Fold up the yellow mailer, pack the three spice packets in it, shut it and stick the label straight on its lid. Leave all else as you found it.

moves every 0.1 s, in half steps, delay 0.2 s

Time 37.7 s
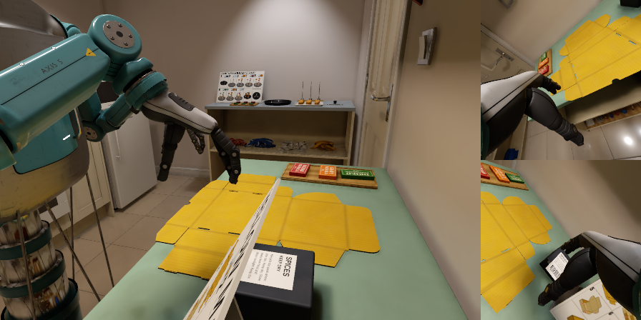C519 R481543358500600500600500497096t515488623i521606624m504606625e423520298 L451564463500600500400500503096t515512623i521394624m504394625e369547494

hold
B499504497
B496514490
B493527481
B490539472
B488549466
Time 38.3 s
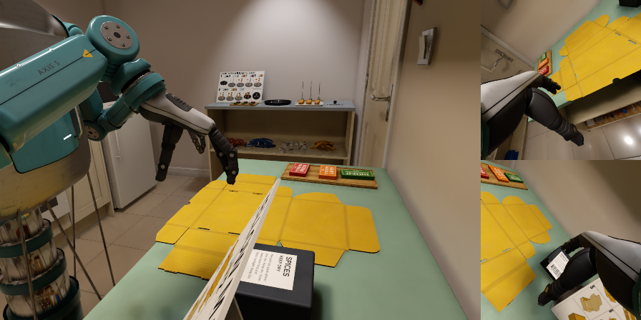C519 R479543359500600500600500495096t515488623i521606624m504606625e421520300 L452564465500600500400500505096t515512623i521394624m504394625e370547497

B487556461
B486558459
B486557460
B487553463
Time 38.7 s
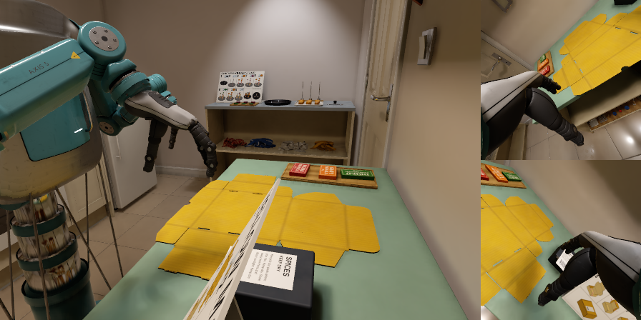C519 R470543369500600500599500484096t515488623i521606624m504606625e407520315 L454564477500600500401500516096t515512623i521394624m504394625e376547516

B489545468
B492535475
B495522483
B498509492
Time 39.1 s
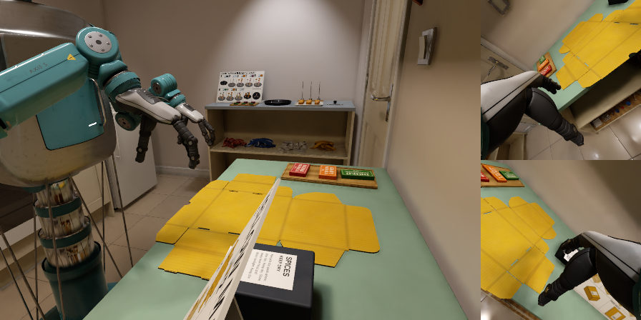C519 R462543380500600500596500473096t515488623i521606624m504606625e392520334 L458564490500600500404500527096t515512623i521394624m504394625e385547537

hold
hold
hold
hold
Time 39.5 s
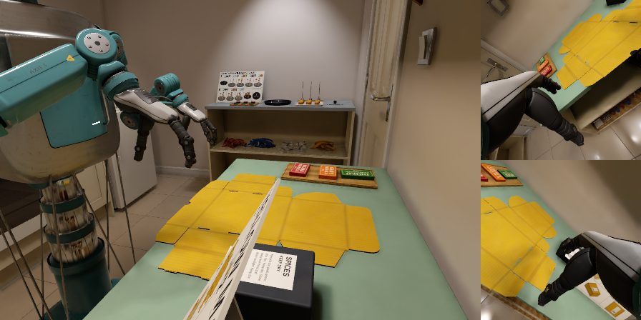C519 R460543381500600500596500471096t515488623i521606624m504606625e389520339 L459564491500600500404500529096t515512623i521394624m504394625e388547542

hold
hold
hold
R500510500e499530513 L500510500e500508502
R500526500e498566529 L500526500e503522503
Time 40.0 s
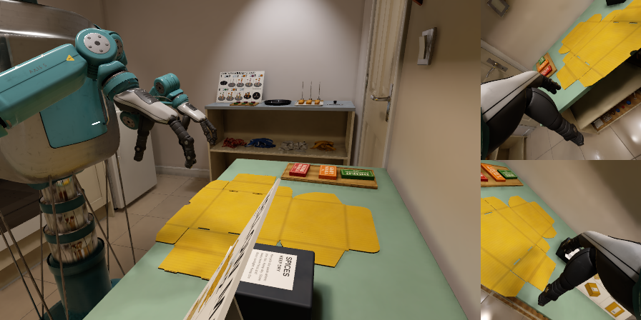C519 R460543381500600500596500471096t515488623i521606624m504606625e389520339 L459564491500600500404500529096t515512623i521394624m504394625e388547542

R500538500e500586535 L500538500e503534503
R502536500e502582536 L502536500e503534503
R500524500e502566536 L500522500e503524503
Re501540531
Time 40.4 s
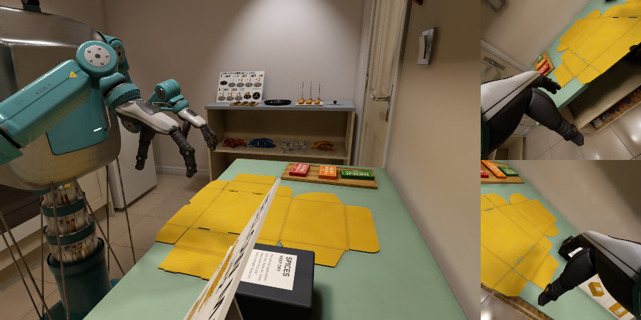C519 R460549381500600500596500471096t515488623i521606624m504606625e389532343 L459570491500600500404500529096t515512623i521394624m504394625e388551543

hold
R500498500
hold
hold
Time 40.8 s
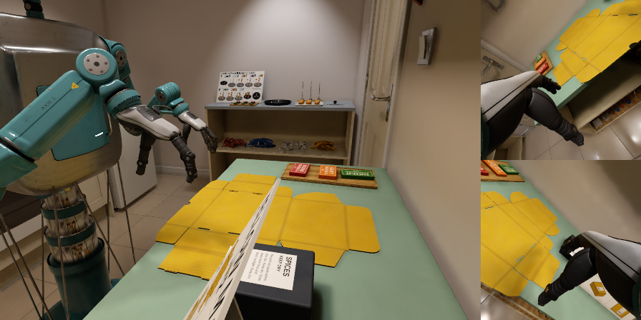C519 R460551382500600500596500471096t515488623i521606624m504606625e389541349 L459571491500600500404500529096t515512623i521394624m504394625e388554543

Rt502501500i500502499
Rt527518502i501506497m500506499
Rt554548492i503523487m500519496
Rt555575473i504533479m500533488
Rt523587456i505532475m500533484
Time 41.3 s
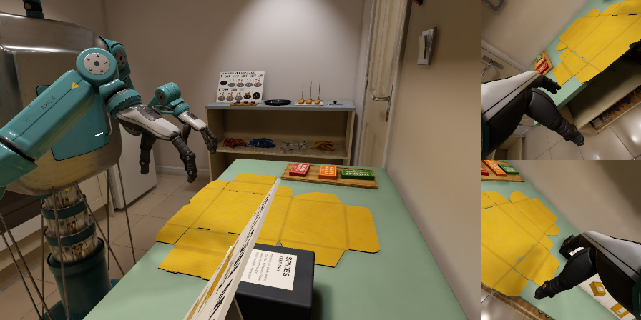C519 R460551382500600500596500471096t533498625i522607624m504610625e389541349 L459571491500600500404500529096t515512623i521394624m504394625e388554543

Rt487570459i503520481m500521486
Ri502508491m500510491
Ri501504495m500507492
hold
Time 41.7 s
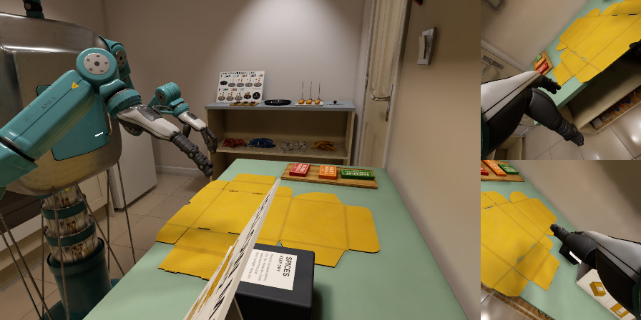C519 R460551382500600500596500471035t568594580i526641601m504647608e389541349 L459571491500600500404500529096t515512623i521394624m504394625e388554543

Rt496503499 Lt516510496i500502501m500502500
Lt515518492
Lt515518490m500502500
Lt515512491
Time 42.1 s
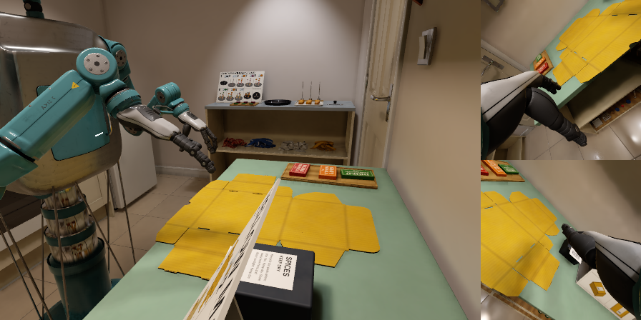C519 R460551382500600500596500471029t557603574i527641600m504653602e389541349 L459571491500600500404500529096t524517621i521395625m504395625e388554543

Rt501500500 Lt515507493
Lt514502495
Rt499500500 Lt515501494
Rt497501500 Lt514501494
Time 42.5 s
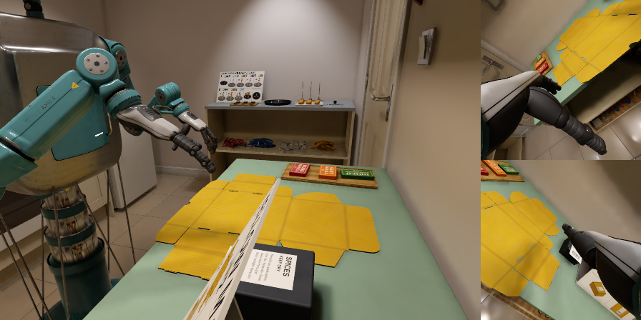C519 R460551382500600500596500471028t557604574i527641600m504653602e389541349 L459571491500600500404500529096t544531612i521396625m504396625e388554543

Lt511500496
Rt499500500 Lt511499495
Lt513499493
Lt511501492
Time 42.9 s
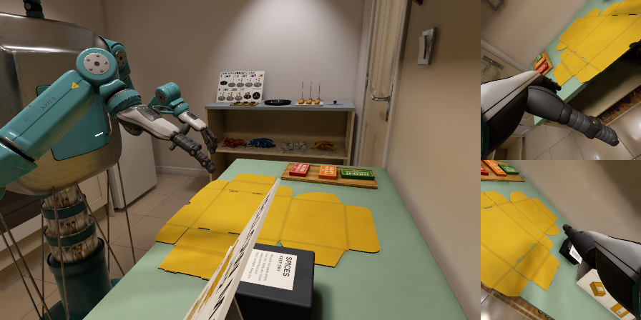C519 R460551382500600500596500471028t554605574i527641600m504653602e389541349 L459571491500600500404500529096t560529607i521396625m504396625e388554543

Rt501500500 Lt509499494
R503512493500498502500 L519502492499502496500t509499495
R507538478502494510500 L561510472495506489500t507499496
R514562462503492516500 L601516455492508483500t507500494
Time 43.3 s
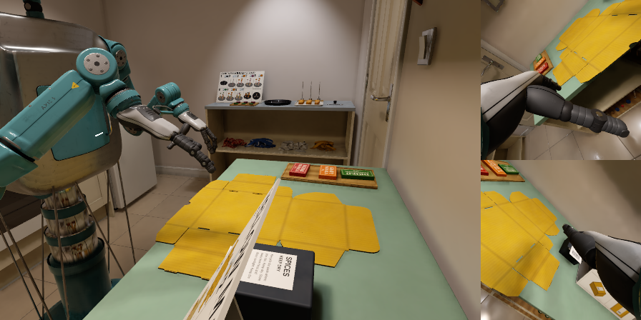C519 R460551382500600500596500471028t556604574i527641600m504653602e389541349 L459571491500600500404500529096t574529598i521396625m504396625e388554543

R517572455504490518500 L617518447491510479500t511501488
R517572457504490518500 L619518447491510477500t511499489
R518570459504490518500 L617518447490510475500t509498492
R518568463505492513500 L617518447490510475500t507498493
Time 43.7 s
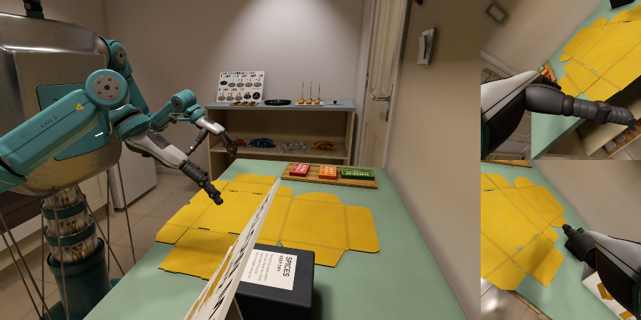C519 R463564374488599502597512478028t556604574i527641600m504653602e386541347 L481575481512599495407513535096t587526590i521396625m504396625e399557537

R525566474504494507500 L618520449491510477500t508497492
R529562483 L608528453493510479500t509497490
R528558490 L584548465495506487500t508496490
R523552493 L559564479496502493500t509496487
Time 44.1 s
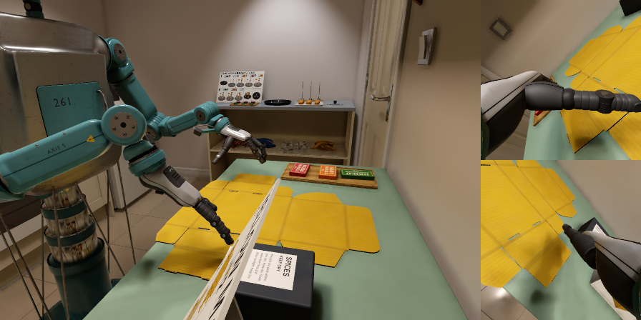C519 R467578367479598504596521483028t556604574i527641600m504653602e386541347 L506579470527596488413529540096t598521580i521396625m504396625e413557527

R515544495 L538566487t508497487
R507536496 L523560493t506497490
R502530500 L509552496t507495487
R500524502 L502538500t506495485
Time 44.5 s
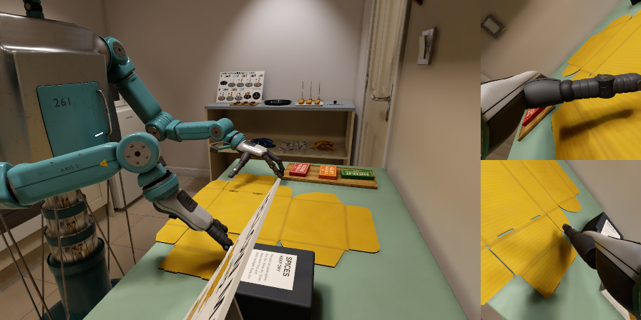C519 R471589366479598504596521483028t556604574i527641600m504653602e387543350 L518591465531594485415534541096t610514566i521396625m504396625e420555520

L500518500t506495484
R498506500m501501500 Lt504496486
Rm501501500 Lt503496490i500501500m500504501
Rm501499502 Lt503495489i500502501m500505502
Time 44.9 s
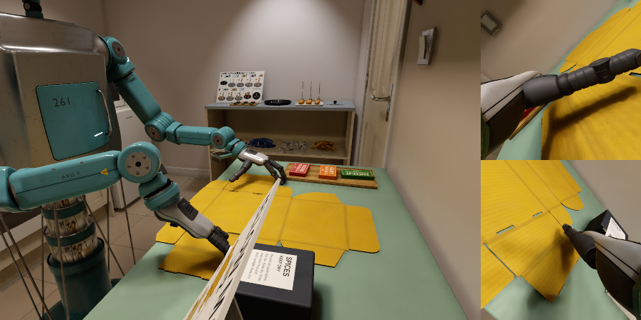C519 R472592366481598504597520483029t556604574i527641600m503654600e387544351 L519597465532593485416536541096t618507548i521396625m504395625e421555518

R494502499m501497503 L492510500t502496491m500506502
R476500501m501498503 L472508494t502496491i500504501m500507502
R453498500m501497504 L448506489t501498495i500505502m500508502
R434498496501498504500 L428506487i499506502m501510501
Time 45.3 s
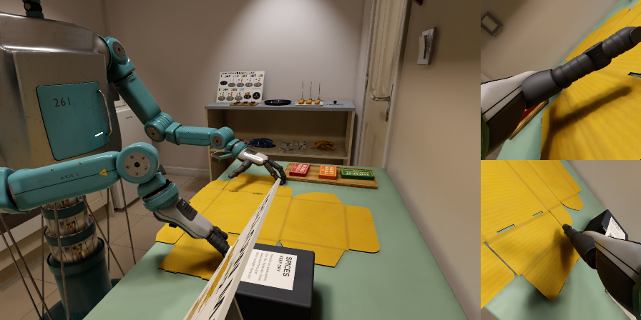C519 R471592366481598504597519483029t556604574i527641600m504655599e386544351 L518597465533593485416536540091t621501535i521396625m504394626e420556518

R423500493i500502497m500496504 L416508490i499508502m502510500
R422502491i500503496 L412508491i500505501m502508499
R427502496i500503496 L417510494501498506500i502499500m502506499
R441502501500498502500i500502497 L431512501i503493498m501500499
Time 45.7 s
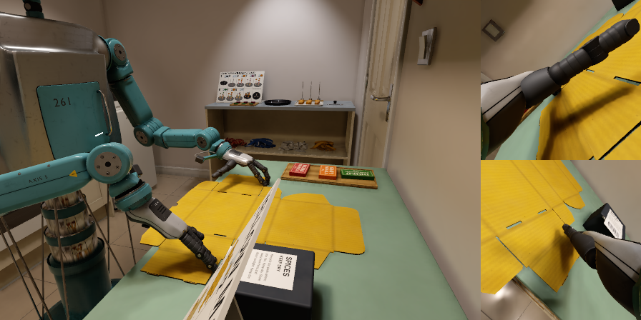C519 R457592365481598503597520484029t556604574i527641600m505654601e375546346 L504596463533593484416536540082t623497533i520402626m505400626e409560519

R459494507i500500499 L453500508i504492498m499495500
R480470513500498502500 L485472514i503492497m498494501
R489460525501494496500i500500499 L512448516495498503500i501492497m497494501
R476480550501486485500i500504495m500501499 L526446515477496505500i498500500m499499500
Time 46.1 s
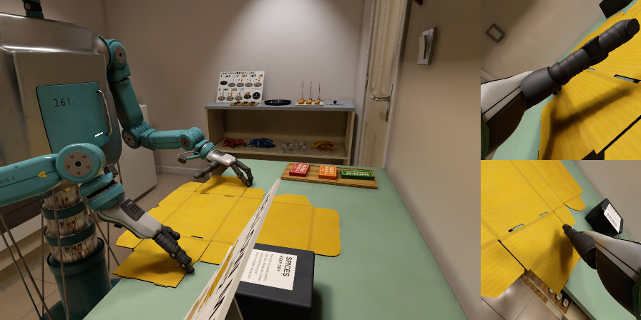C519 R446591366481598503597520485027t556604574i526640601m505652603e364546342 L491596463531594485415535540086t623497533i523396625m505397625e396563520

R459506575502482481500 L527458512461494509500i498504502m500502500
R453514584501480477500m500502498 L527468512451492509500m501503500
R456516586503478477500 L527472510447490510500i499503501
R458518585503478477500i501503496e446512516 L526474508449490509500
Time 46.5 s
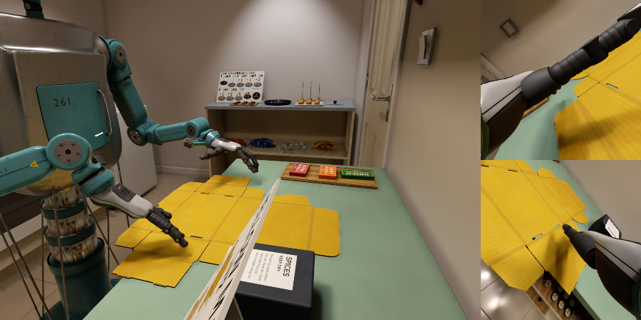C519 R441588378491600502599509495027t555604574i526640601m505653603e359547342 L496585465528590468412538529088t623497532i522395624m503395625e400561525

R459516585503478477500 L524476505453492510500
R459516585503480477500 L519482504458492513500
R462516586503480477500 L516486500459492517500
R464516586503478475500 L514490497458490524500
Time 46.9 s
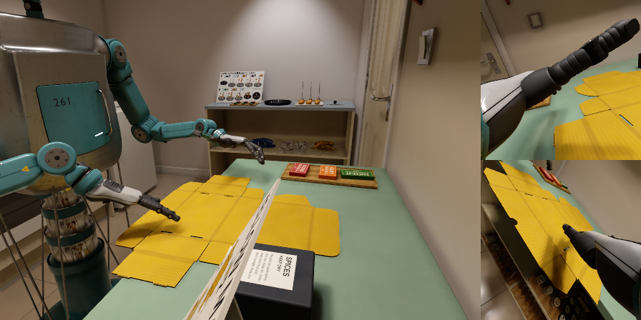C519 R433591396508600504599491511028t555604574i527641601m505654602e347550346 L502579466525575439408538509086t623497532i521396625m504396625e403559529

R467518581501480477500 L513492493456490530500
R469524571502482481500 L510494490453490537500
R471530556503486485500 L510498488452490543500
R475540534 L509498486455490545500
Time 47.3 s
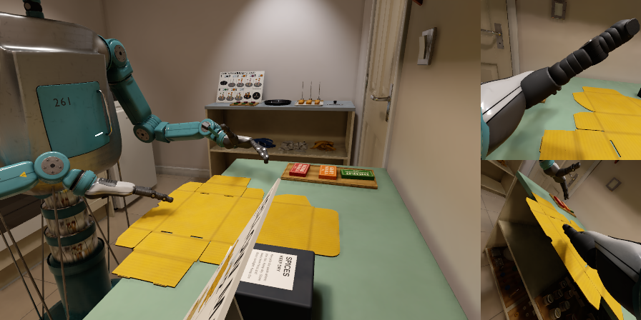C519 R426595413524597507593475525028t555604574i527641601m505654602e337554354 L504576464517556419402519493086t623497532i521396625m504396625e405559528

R479546517499498496500 L507500486457492544500
R487542505 L508500490460492542500
R492536502500500500500 L511500493460492540500
R498532498 L513502493462492539500
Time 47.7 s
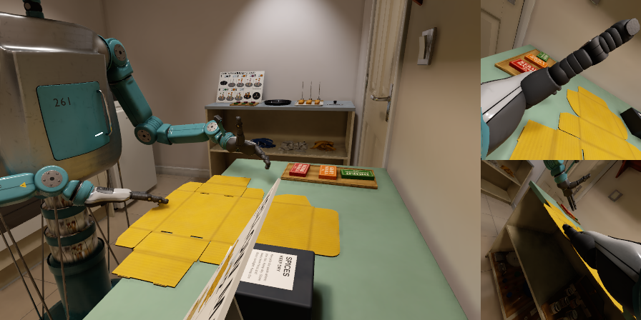C519 R421603420530595509590469530028t555604574i527641601m505654602e331555361 L506575461508530405402483486086t623497532i521396625m504396625e408559523

R500526500i500502496 L511502495469494534500
R500514500i500503496 L505502497482496518500
Ri500503496m500498502 L502500500
L500500500500500500500
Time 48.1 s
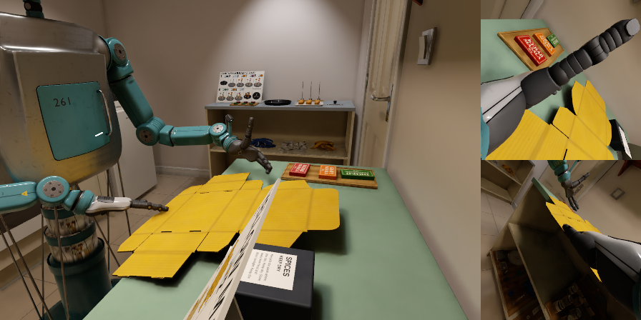C519 R421609420530595509590469529029t555604574i527641600m505655600e329556363 L508574459508508401411455490086t623497532i521396625m504396625e411559519

Ri500500499m500497503
Rm500497504 L508502492496500509500
Ri500500499 L526510470486498530500
Ri501504495 L540516448477498542500
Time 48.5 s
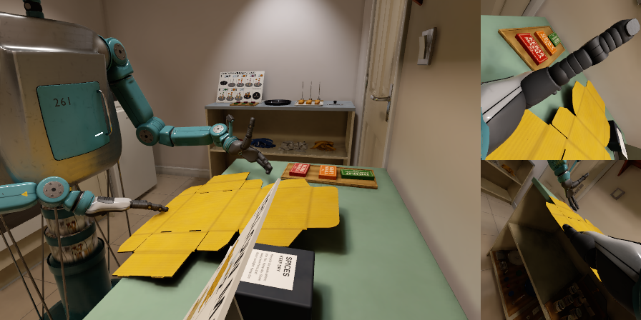C519 R421609420530595509590469529028t555604574i526640601m504654600e329556363 L508574459508506401412454490086t623497532i521396625m504396625e411559518

Rm500497503 L543516437478500540500e565476463
Rm500498502 L537514436486500528500e561472470
Rm500497502 L531510438495500513500e551472472
Ri500503496 L524506435498502502500e543474464
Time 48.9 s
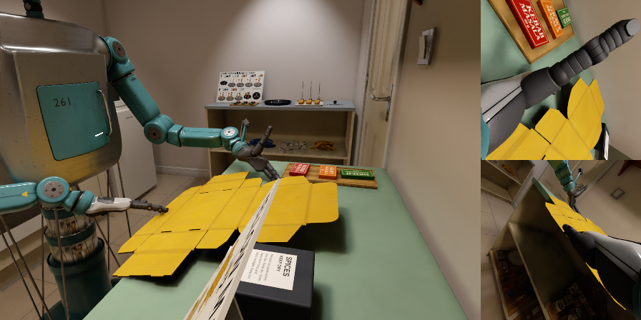C519 R421609420530595509590469529028t555604574i527640601m504653602e329556363 L516577448508494401428431499086t623497532i521396625m504396625e421556512

L524506435500504498500
R502490500m499497504 L520506444
R510460498500502502500e514498480 L511502469
R531444493m499497504
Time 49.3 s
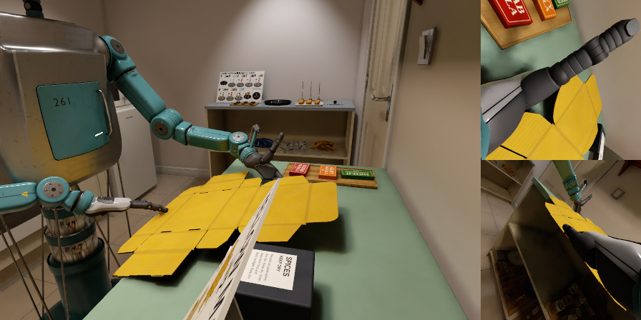C519 R421609420530595509590469529028t555604574i526641601m505652602e329556363 L521578434506491401429429502086t623497532i521396625m504396625e431550504

R571456480m500502499
R604476469m501503497
R619486463
R603498467m500502497
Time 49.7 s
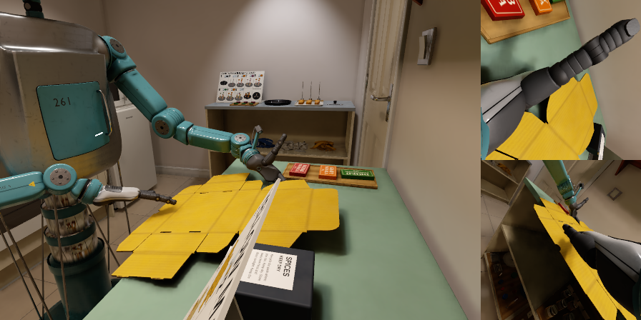C519 R431600417529595509591470529027t555604574i526641600m504652604e337556359 L522578432506492401429429501086t623497532i521396625m504396625e433548500

R563524480m500503496
R525546492m500503496 Li500501500
R506554499m500501498 Li500502501
R500550498m500501498 Li500504501
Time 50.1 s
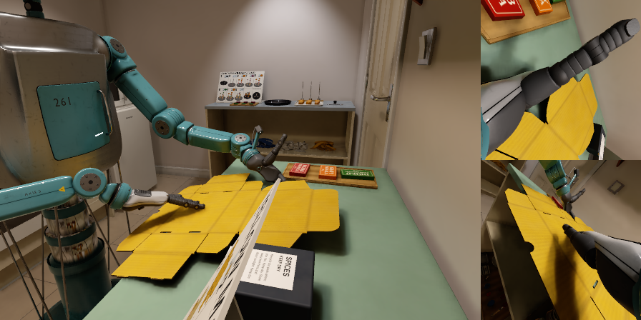C519 R449602412529595509591470529027t555604574i526641600m505652604e354557357 L522578432506492401429429501086t622497532i521396625m504396625e433548500

R495538497i500501498 Li500508502
Ri500496504m500496504 Li500508502
Ri500496504m500495504 Li500508502
Ri500496504m500495505 Li500508502
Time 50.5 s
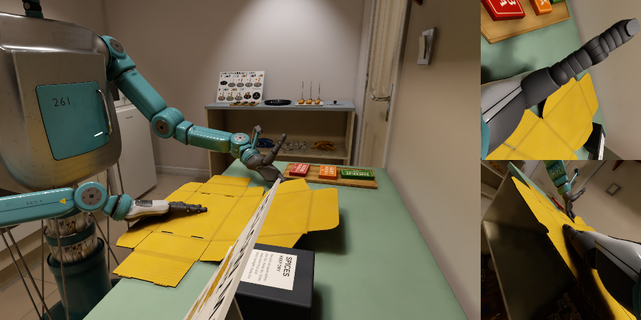C519 R450607412534593511589464528032t555604574i526646594m505657598e353558360 L522578432506492401429429501084t622497532i521401626m504396625e433548500

Ri500495504m500496503 L495500489i500506502
Ri501495504m500497502 L480502467i500501500
Rm500496503 L468496456500508498500i500492498
Ri501495503m500495506 L461480474500524492500i500486496
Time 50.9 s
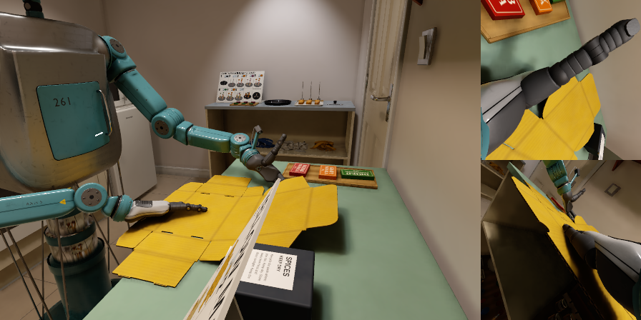C519 R450607412534593511589464528032t555604574i526646594m504657597e352558360 L521578431507492401429429501082t622497532i521405627m504396625e433549500

R496518499i501494506m499493508 L462464502502538483500
Ri501493507m499492510 L454454523505546474500i500489496
Ri501493508m499492511 L445450531505546466500i500495498
Rt500499501i501493509m500491512 L438460534502546461500i500503501
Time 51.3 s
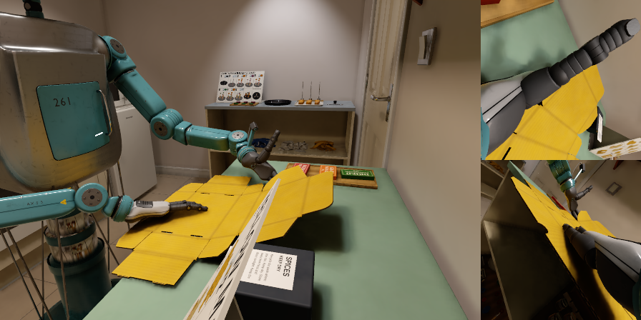C519 R450608412534594511589465528034t556604574i527647590m504658593e353558360 L513573428487493401425435515089t622497532i521391623m504396625e432550501

Ri500493510m500490513 L435474537498544455500
Ri500492510 L434488535495540452500m500502500
Rt499500501m499491511 L434498533493534448500m500504500
Ri500491510m499491511 L431512532490530447500m499507500
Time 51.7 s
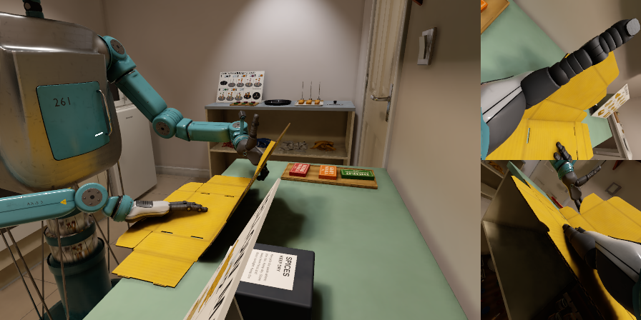C519 R450607412534593511589464528033t556604574i527646592m505657597e353558360 L498566436456503410417460539090t622497532i521391623m504394625e431550510

Ri500490511m499490512 L429524532490528447500i500501500m498509501
Rm499489513 L429536532492522446500m497511502
Rm500487514 L435544529493518448500m497510502
Rt501500500i501490510m500486514 L448546524494514454500m497507502
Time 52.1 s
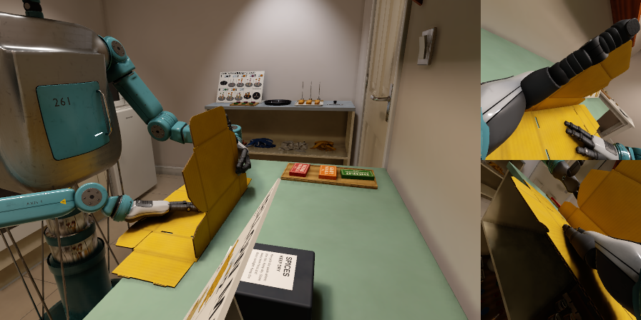C519 R450607412534593511589464528032t555604575i527645594m504656598e353558360 L483569443442519421419497558087t622497532i521393623m505397625e424554514

Ri501492509m500486514 L465540518495510466500m498502501
L484524510498506482500m500496499
Rt501500500i501492509m499486514 L508500498501500506500m503493498
L538470485507492533500m504491496
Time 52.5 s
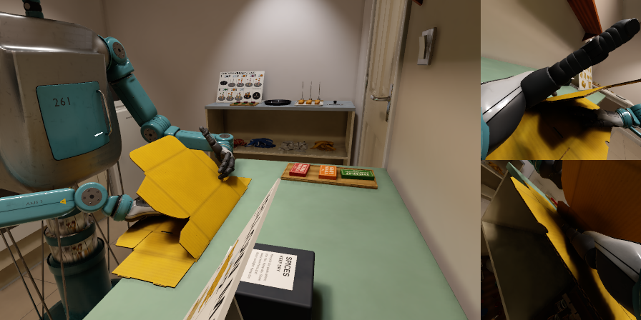C519 R450607412535593511589463528031t556604575i527644595m504655600e352558360 L473578447443532424427523565086t622497532i521393623m502400627e416557517

L562454474510484553500m504493496
Rm500485514 L573456467510480561500m502497498
Rt498501500i501492509 L577468467510478561500m499505501
Rt499500500m500485515 L576478465509472559500i500501500m497506503
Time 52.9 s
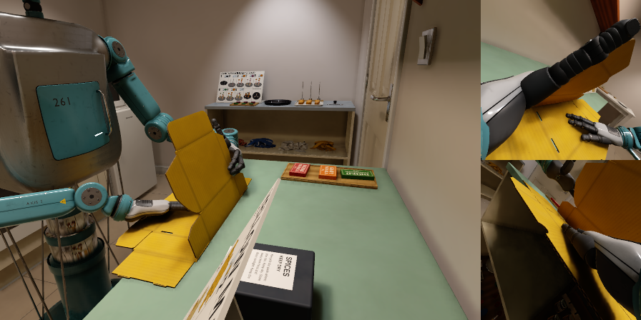C519 R450607412535593511589463528031t557603575i527644596m504655600e352558360 L481571444442521421420501560091t622497532i521393623m507390622e421556516

Rt501500500i500491509 L570488472511470549500
Rt499500500i501492508 L557498491510474528500i500501500
Rm500485515 L543504519511484502500
Rt499500500i500492508 L526506552512496471500
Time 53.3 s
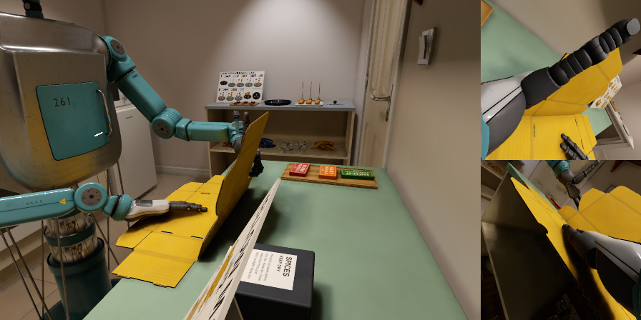C519 R450606412535593511588463528031t556603575i527644597m504654601e352558360 L496566437452506413417465543088t622497532i521394623m504395625e430551512

Rm499485514 L515508575515506447500
Rm499484514 L508508584515510437500
L511506586515510437500
Ri501492508 L515506585515512437500
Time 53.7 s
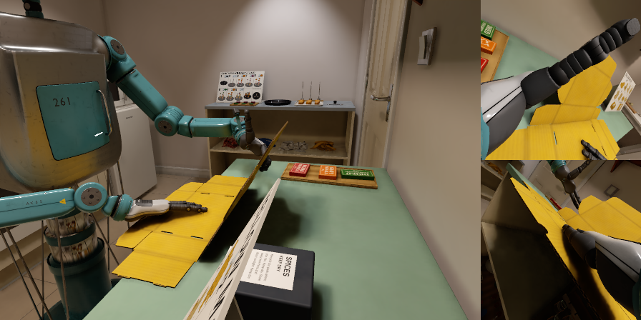C519 R450606412535593511588463528030t555604575i527643597m504654602e352558360 L501568449457525413410483539088t622497532i521394623m504396625e431550516

Rm500485514 L514506573513510448500
L509504541508506472500
L503502512502502491500
hold
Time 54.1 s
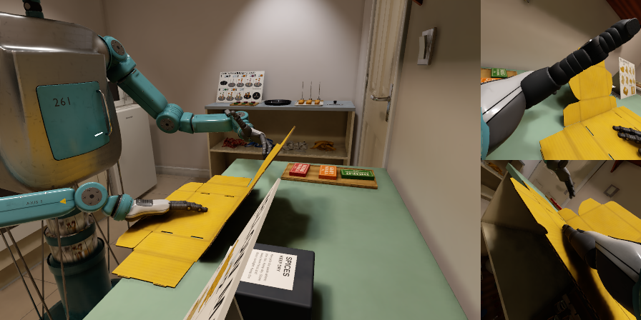C519 R450606412535593511588463528030t555604575i527643597m504653602e352558360 L504570466467549419412516545088t622497532i521394623m504396625e430548524

hold
Ri501493508
Rm500485515
L503502497
Ri501492508m500484515
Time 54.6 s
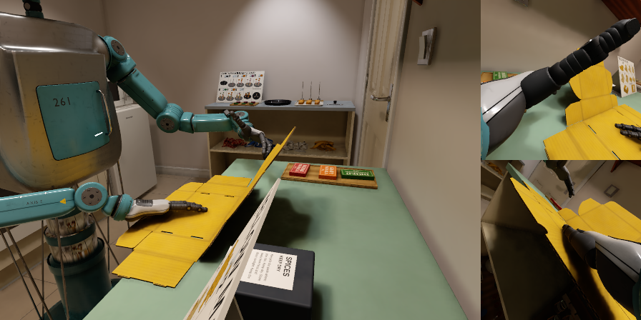C519 R450606412535593511588463528030t555604575i527643597m504654601e352558360 L504570466468550420413517546088t622497532i521394623m504396625e429548525

Ri501491509m500485514
Rm500484515 L502502500
Ri501494506
R491526498 L500502500t498505509i500509502m500502500
R491510496e517492484 L484496503511510487500t484514541i500512502m500508500
